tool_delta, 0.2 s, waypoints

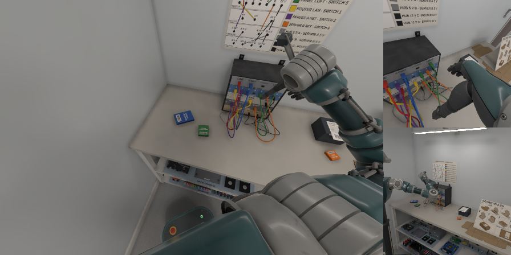R 319 341 395, -13 92 38, 95 0 31, 96, tips 15 -12 123, 21 106 124, 4 106 125, -12 107 121, -27 102 104. Base. Camera 640, 0 82 58, 100 0 0

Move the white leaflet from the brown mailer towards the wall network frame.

R509500479t500500500i500499500m500500500r500500500l499503498 B500500500
